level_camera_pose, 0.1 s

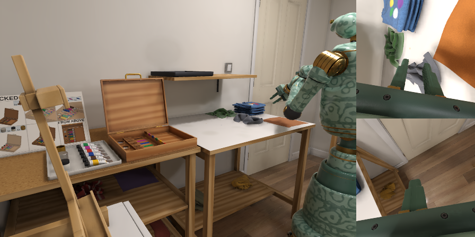R 996 205 1880, -13 86 49, 97 0 25, 0. L 692 235 1574, -44 65 62, 37 76 -53, 28. Base. Camera 397, 0 23 97, 100 0 0
R749551720487586549597500525000 L673559644456565562537576447028 B500500500

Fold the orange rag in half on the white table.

B486492482
